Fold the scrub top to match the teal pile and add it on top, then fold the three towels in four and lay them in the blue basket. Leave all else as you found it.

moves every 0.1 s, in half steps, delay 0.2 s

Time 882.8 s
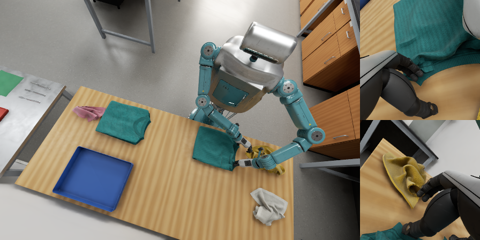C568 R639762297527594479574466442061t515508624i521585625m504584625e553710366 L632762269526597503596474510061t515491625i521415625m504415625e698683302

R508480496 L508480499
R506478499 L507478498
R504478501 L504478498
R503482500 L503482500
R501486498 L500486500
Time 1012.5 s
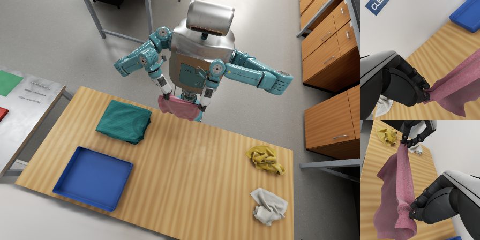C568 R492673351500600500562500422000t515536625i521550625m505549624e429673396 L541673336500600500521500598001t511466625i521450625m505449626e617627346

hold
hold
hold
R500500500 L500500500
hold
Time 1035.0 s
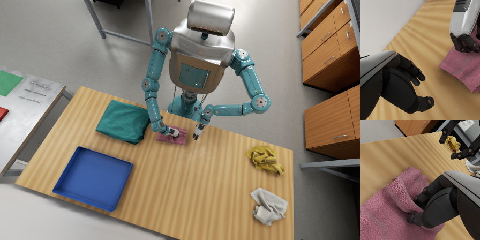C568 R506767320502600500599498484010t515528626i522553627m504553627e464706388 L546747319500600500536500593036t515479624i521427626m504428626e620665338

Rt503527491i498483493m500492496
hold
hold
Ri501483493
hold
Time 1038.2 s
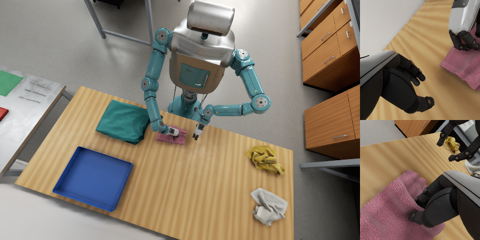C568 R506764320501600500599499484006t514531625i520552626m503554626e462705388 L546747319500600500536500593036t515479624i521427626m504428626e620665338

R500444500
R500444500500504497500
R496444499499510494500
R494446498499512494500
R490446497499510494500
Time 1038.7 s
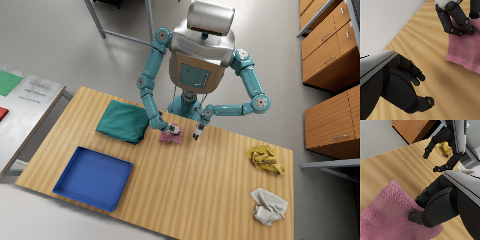C568 R505749320502600499598498482006t514531625i520552626m503554626e456701388 L546747319500600500536500593036t515479624i521427626m504428626e620665338

R488446496499510494500
R485448496499512494500
R484452495499516494500
R480454493499522494500
R479458492498526496500
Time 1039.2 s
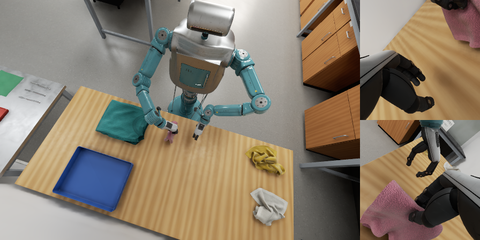C568 R502735319507600497595492471006t513532625i520552626m503554626e450699390 L546747319500600500536500593036t515479624i521427626m504428626e620665338

R476462492496528495500
R473466490496528495500
R468468489498528496500
R465468487498530496500t505524492
R461468486495530496500
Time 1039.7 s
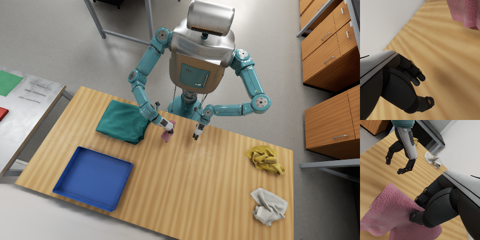C568 R496724317510599493585488448006t512532625i520552626m503554626e443697393 L546747319500600500536500593036t515479624i521427626m504428626e620665338

R459472485495530496500e474488515
R456474482498530496500m502491495
R453476480498528496500
R454480481497526498500
R452484481497526498500
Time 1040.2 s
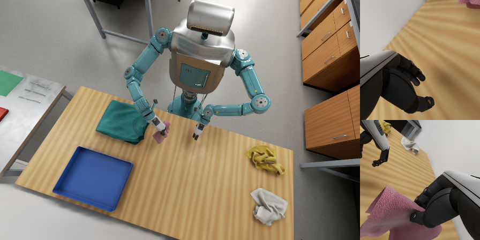C568 R485716312511599487567483427006t511532625i520552626m504555626e437694397 L546747319500600500536500593036t515479624i521427626m504428626e620665338

R453486483497526498500
R460490483497522498500
R474494488497514498500
R486498495498508499500
hold
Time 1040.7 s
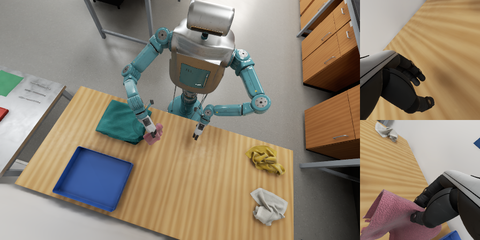C568 R473712307510598482549479415006t510532625i520552626m505555627e433693400 L546747319500600500536500593036t515479624i521427626m504428626e620665338

hold
hold
hold
hold
hold
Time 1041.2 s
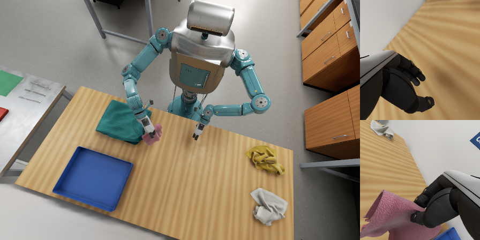C568 R472712307510598482547479414006t510532625i520551626m505555627e433693400 L546747319500600500536500593036t515479624i521427626m504428626e620665338

hold
hold
hold
hold
hold
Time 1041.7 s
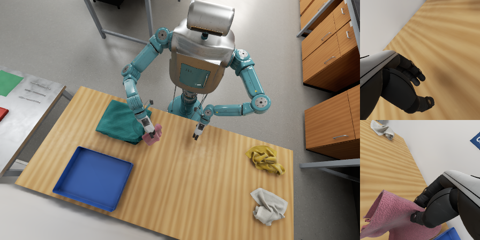C568 R472712307510598482547479414006t510532625i520551626m505555627e433693400 L546747319500600500536500593036t515479624i521427626m504428626e620665338

B500499500
R497500500 B500498501
R496500502 L500500500 B500498503
R496500505500502500500 B501497505
R498500506500504500500 B501496506
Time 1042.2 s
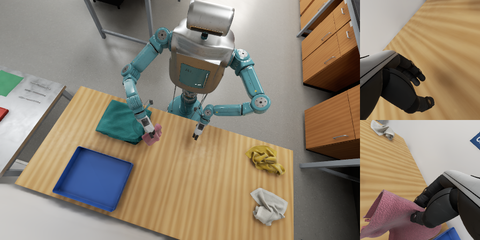C568 R471712307510598482547479414006t510532625i520551626m505555627e433693400 L546747319500600500536500593036t515479624i521427626m504428626e620665338

R494500505500504500500 B500496507
R494500505500504500500 B500495508
R497498508500504500500 B501494509
R494500508500504500500 B501493511
R490500510500504500500 B501492512
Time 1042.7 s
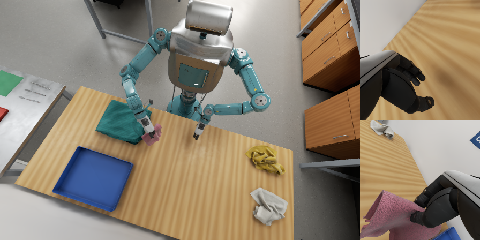C568 R472712307510598482547479414006t510532625i520551626m505555627e430693399 L547747320500600500533500594036t515479624i521427626m504428626e621665341

R492500511500506500500 B501491513
R492500511500506500500 B500490514
R490500513500506500500 B500490515
R489498514500508500500 B501490516
R489500514500508500500 B502489517
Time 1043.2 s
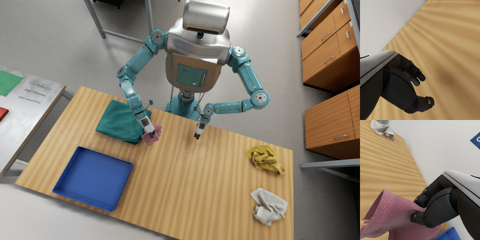C568 R471712307510598482547479414006t510532625i520551626m505555627e426694397 L548747321500600500529500596036t515479624i521427626m504428626e621665345

R489502514501508498500 B502488518
R486500515501508498500 B501487519
R488498516500508500500 B501487520
R488500519500508500500 B501487521
R487502518500508500500 B501486521
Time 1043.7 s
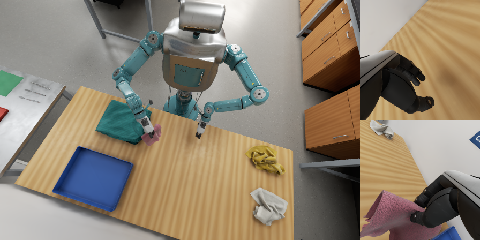C568 R471712307510598482546479414006t510532625i520551626m505555627e419694394 L550747322500600500522500598036t515479624i521427626m504428626e621665352

R487500518500508500500 B502485522
R486498519500510500500 B502485522
R487500518500510500500 B501485523
R487500518500510500500 B501485523
R486500519500510500500 B502485523
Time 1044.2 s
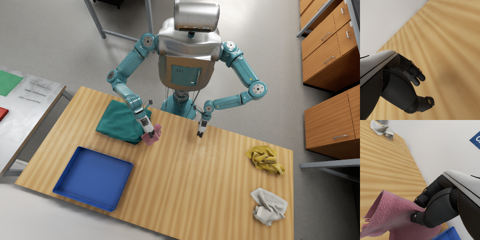C568 R471712307510598482546479414006t510532625i520551626m505555627e412695390 L552747324500600500513500599036t515479624i521427626m504428626e620665360

R486500519500510500500 B502485524
R486500519500510500500 B502484524
R487500520502510501500 B502484524
R485500521502510501500 B501484524
R486500519500510500500 B501484524
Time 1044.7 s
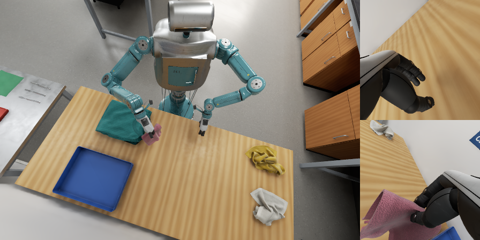C568 R471712307510598482546479414006t510532625i520551626m505555627e405695383 L554747327500600500504500600036t515479624i521427626m504428626e619665368

R486500519500510500500 B502485524
R486500519500510500500 B502485523
R487500518500510500500 B501485523
R486500519500510500500 B501485523
R486500519500508500500 B502485523
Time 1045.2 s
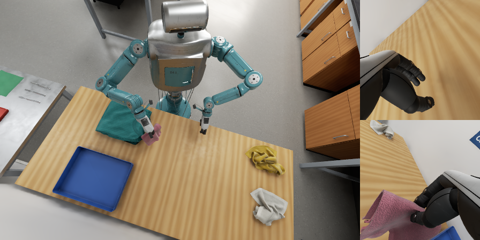C568 R471712307510598482546479414006t510532625i520551626m505555627e398695376 L556747329500600500495500600036t515479624i521427626m504428626e617665377

R487500518500508500500 B502485522
R488500516500510500500 B501486521
R487500518500510500500 B501486521
R487500518500508500500 B501487520
R489500514500508500500 B502487519
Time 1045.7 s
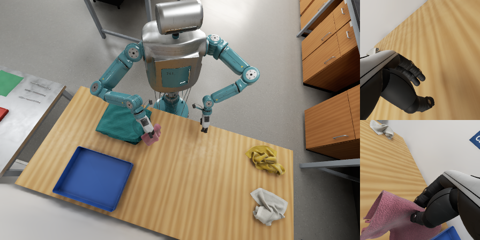C568 R471712307510598482546479414006t510532625i520551626m505555627e393694368 L558747332500600500486500599036t515479624i521427626m504428626e614665385

R489500514502508501500 B502488518
R489500514500506500500 B501489518
R490498513500506500500 B501489517
R492498514500506500500 B501489516
R492502511500506500500 B501490514
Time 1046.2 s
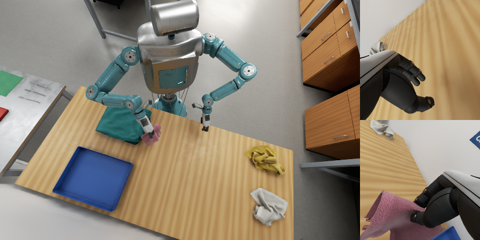C568 R471712307510598482547479414006t510532625i520551626m505555627e389694360 L559747334500600500479500598036t515479624i521427626m504428626e611665391

R490502510500506500500 B501491513
R493498510500506500500 B500492512
R494498511500506500500 B500493511
R493500510 B501494510
R495500506500504500500 B501494509
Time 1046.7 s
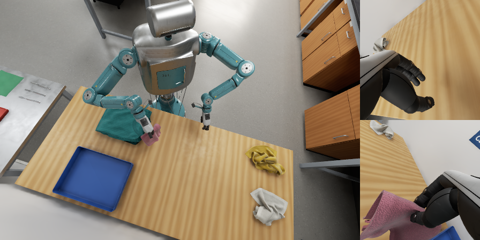C568 R470712307510598482546479414006t510532625i520551626m505555627e386693354 L560747336500600500474500596036t515479624i521427626m504428626e608665396

R496500505e496492499 B500495508
R496500505500502500500 B500496506
R496500505500502500500 B500497505
B500498504
R499500502 B501498502
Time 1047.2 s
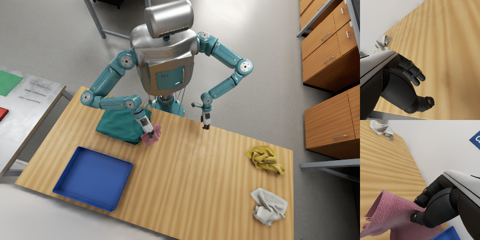C568 R470712307510598481546479414006t510532625i520551626m505555627e385692350 L560747337500600500471500596036t515479624i521427626m504428626e607665398

hold
hold
hold
hold
hold
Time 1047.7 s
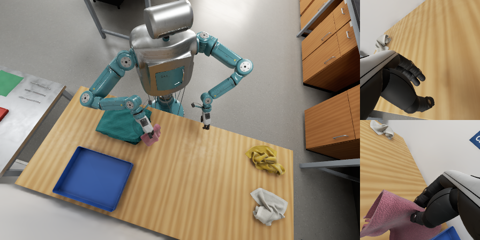C568 R470712307510598482547479414006t510532625i520551626m505555627e384692349 L560747337500600500470500595036t515479624i521427626m504428626e606665399

hold
hold
hold
hold
hold
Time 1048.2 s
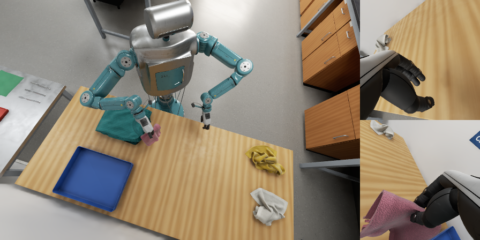C568 R470712307510598482547479414006t510532625i520551626m505555627e384692349 L560747337500600500470500595036t515479624i521427626m504428626e606665399

hold
hold
hold
hold
hold
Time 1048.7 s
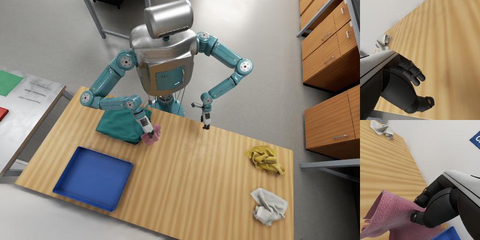C568 R470712307510598482547479414006t510532625i520551626m505555627e384692349 L560747337500600500470500595036t515479624i521427626m504428626e606665399

hold
hold
hold
hold
R490500490500504500500
R477500478498508499500
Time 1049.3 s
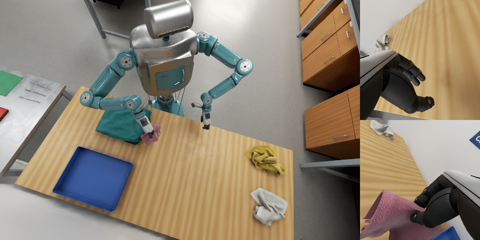C568 R470712307510598482547479414006t510532625i520551626m505555627e384692349 L560747337500600500470500595036t515479624i521427626m504428626e606665399

R463500465497510498500
R453500455496514499500
R449500452496516499500
R448500449496516499500
R450502450496514499500
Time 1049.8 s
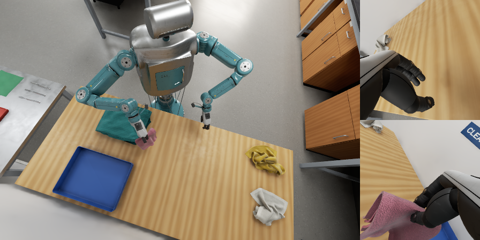C568 R462712299509597479538477411006t510532625i520551626m505555627e380688352 L560747337500600500470500595036t515479624i521427626m504428626e606665399

R453500450496514499500
R451500449496516499500
R451500449496516499500
R450502450496516499500
R453502450496516499500
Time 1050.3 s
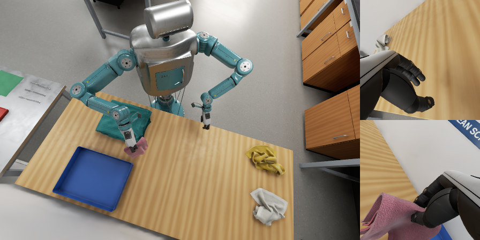C568 R448713285506596474525473407006t509532624i520551626m505555627e375683355 L560747337500600500470500595036t515479624i521427626m504428626e606665399

R454502448496516499500
R454502448496516499500
R453502450496516499500
R452502447496516499500
R452502447497514500500
